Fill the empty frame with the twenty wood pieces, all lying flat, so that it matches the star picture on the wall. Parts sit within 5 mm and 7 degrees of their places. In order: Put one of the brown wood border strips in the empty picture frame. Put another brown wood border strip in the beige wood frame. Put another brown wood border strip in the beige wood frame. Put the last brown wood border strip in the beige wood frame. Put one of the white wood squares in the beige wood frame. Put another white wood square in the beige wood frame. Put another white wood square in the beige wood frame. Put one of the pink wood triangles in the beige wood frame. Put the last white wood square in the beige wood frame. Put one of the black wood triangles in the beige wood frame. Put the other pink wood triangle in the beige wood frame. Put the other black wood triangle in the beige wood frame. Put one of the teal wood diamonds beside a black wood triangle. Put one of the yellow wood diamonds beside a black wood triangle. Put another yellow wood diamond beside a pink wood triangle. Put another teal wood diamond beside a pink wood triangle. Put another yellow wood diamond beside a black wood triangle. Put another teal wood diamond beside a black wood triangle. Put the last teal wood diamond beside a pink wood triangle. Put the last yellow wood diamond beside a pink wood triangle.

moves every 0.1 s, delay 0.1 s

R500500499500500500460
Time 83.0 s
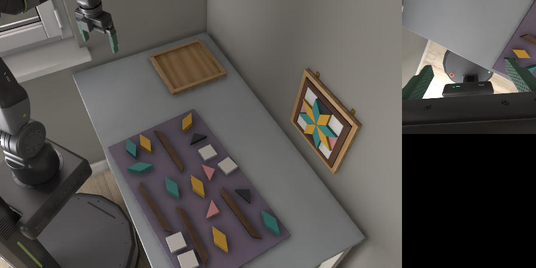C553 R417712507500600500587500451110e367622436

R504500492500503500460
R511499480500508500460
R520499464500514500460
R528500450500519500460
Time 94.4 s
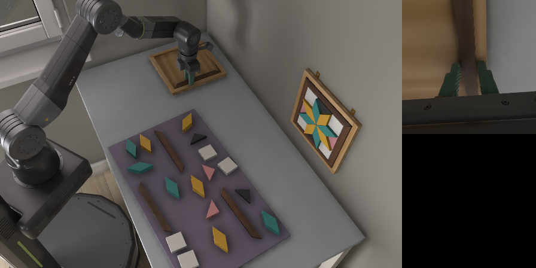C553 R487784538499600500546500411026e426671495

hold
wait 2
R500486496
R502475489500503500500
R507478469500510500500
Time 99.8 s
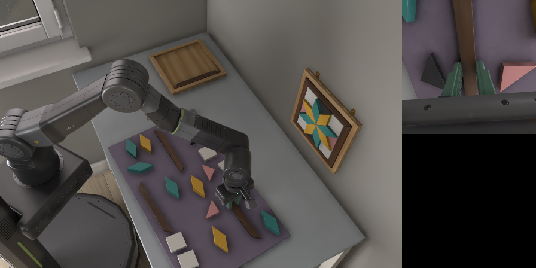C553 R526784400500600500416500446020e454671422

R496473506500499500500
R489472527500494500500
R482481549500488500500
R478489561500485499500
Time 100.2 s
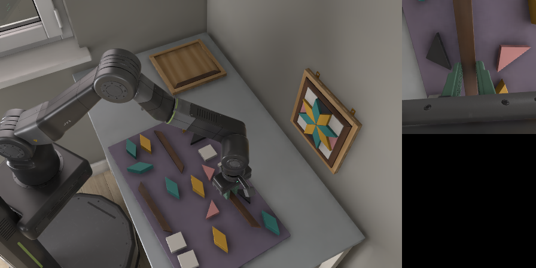C553 R523775408500600500419500441020e450664425

R477496563501485499500
R476500564501485500500
R476500564501485500500
R476499563501485500500
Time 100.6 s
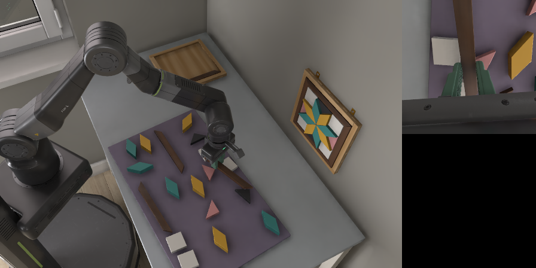C553 R514774432501600500433501426020e442656439

R476499563501485500500
R476499563501485500500
R476499563501485500500
R477499563501485500500
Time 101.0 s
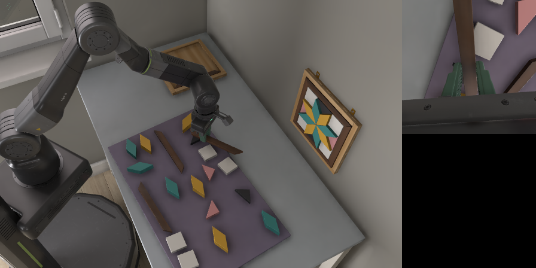C553 R503774463501600501454502411020e435652453

R477499563501485500500
R476499563501485500500
R476499563501485500500
R476499563501485500500
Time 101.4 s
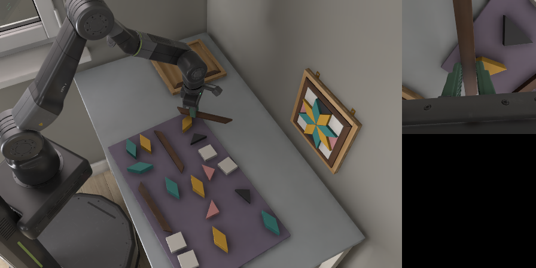C553 R493774491500600502475502403020e428652467

R476499563501485500500
R476499563501485500500
R476499563501485500500
R476499563501485500500
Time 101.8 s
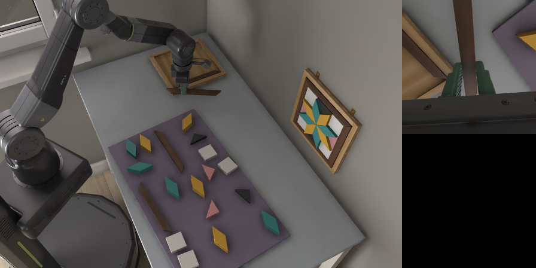C553 R482774518500600503498503400020e422654480

R476499563501485500500
R476499563501485500500
R476499563501485500500
R476499563501485500500
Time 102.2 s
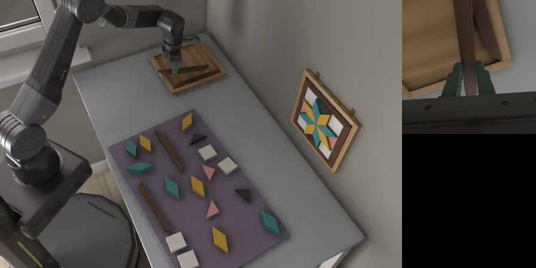C553 R472774546499600503520503402020e415660493

R477499561501485500500
R479499554502487500500
R483500545502489500500
R488502531501492500500
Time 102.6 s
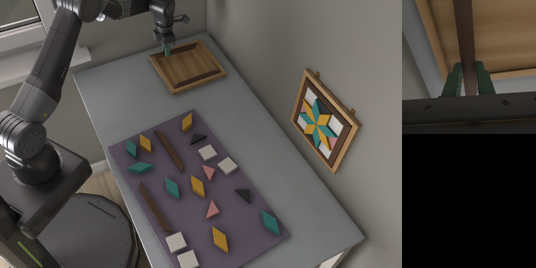C553 R462774571498600504540504409020e410670506

R493505518500495500500
R498503507
hold
hold
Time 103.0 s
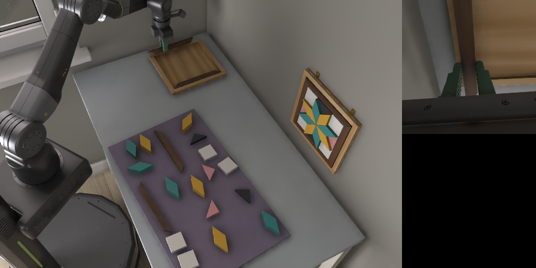C553 R460776578498600504546504411020e408675511

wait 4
R500499498
hold
hold
hold
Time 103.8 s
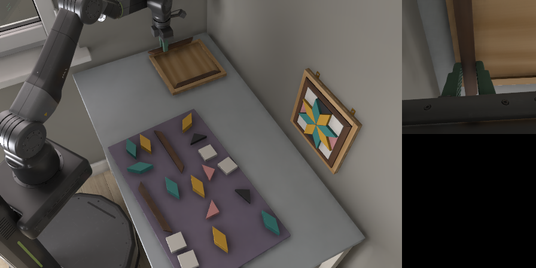C553 R460775578498600504546505411020e408675511

R509507503499500502500
R518515506499500504500
R515517504499500503500
R505510501
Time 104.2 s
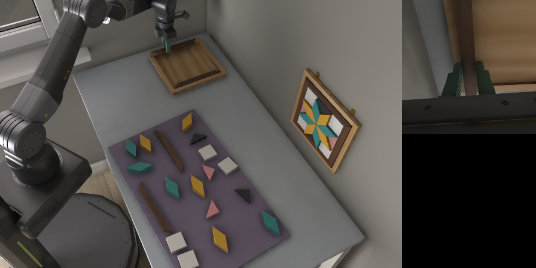C553 R464779579495600503546505411020e412682513

R500504500
R501501500
R501503500501500498500
R500504500502500496500
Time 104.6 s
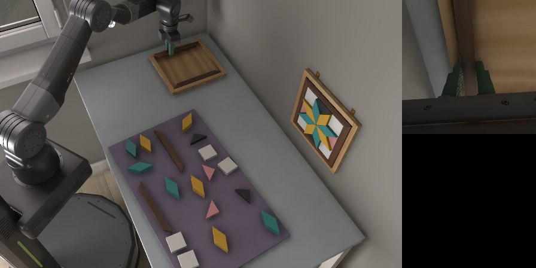C553 R466782580494600502546505411020e413685514

R497503501
R497501501
R498501501
R499500500
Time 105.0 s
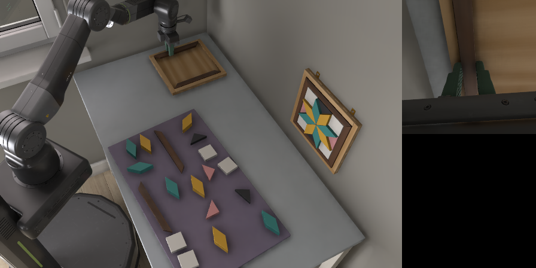C553 R465784580498600504546505411020e412684514

hold
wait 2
R499499499501500500510
R499499499501500500506
hold
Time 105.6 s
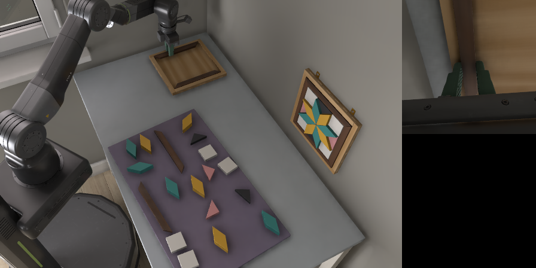C553 R465784580498600504546505412020e412684514

hold
hold
hold
hold
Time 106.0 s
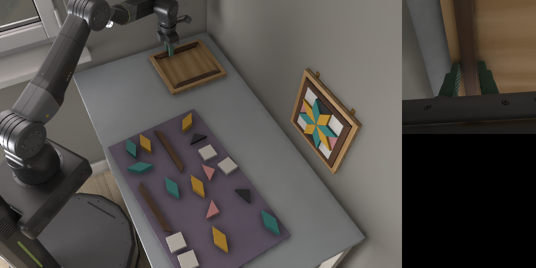C553 R465784581498600505546505412026e412684514

hold
R500487496500499500500
R501476489500497500500
R504478468500491500500
R507488446499484500506
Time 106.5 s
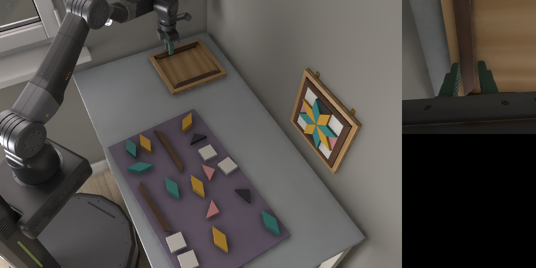C553 R465779579498600505548505412026e412680512

R509494436499481499500
R509497435499480499500
R509499434499480500500
R509500434499480500500
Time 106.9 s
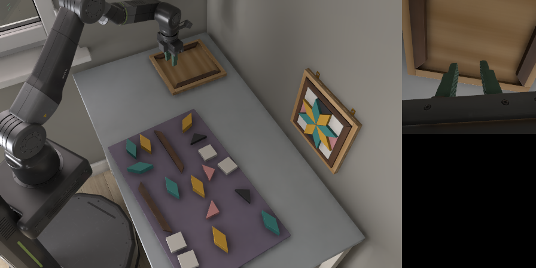C553 R469776554498600503569504428032e414665499

R508500435499480500500
R508499435499480499500
R509499435500480499500
R509499435500480499500
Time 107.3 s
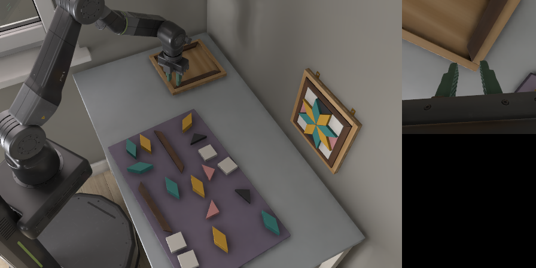C553 R474776525497600502588503452032e417655486

R509499435499481499500
R508499435499481499500
R508499435499480500500
R508499435499480500500
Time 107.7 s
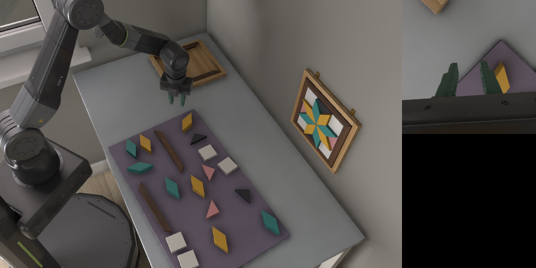C553 R478776497498600501598503480032e421649472

R508500436499480499500
R509499436499480499500
R508499435499480499500
R509499435500480499500
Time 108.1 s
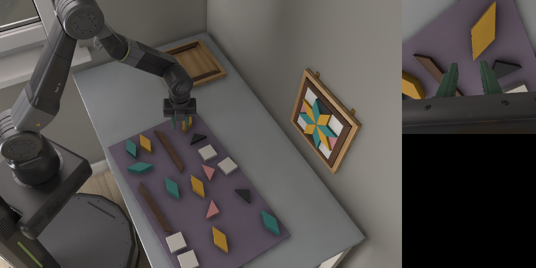C553 R482776469498600500599502510032e425646459

R508499435500480499500
R508499436499480499500
R508499436499480499500
R509499436500480499500
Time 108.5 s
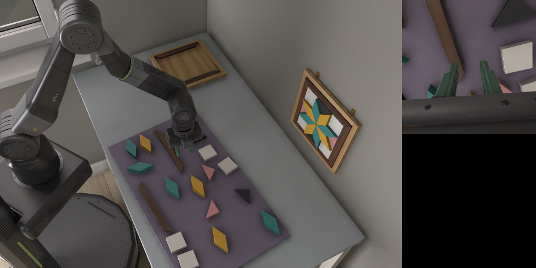C553 R486776441499600500592501539032e429645444

R509499435500481499500
R509499437499481500500
R507499444499482500500
R506500454500485499500
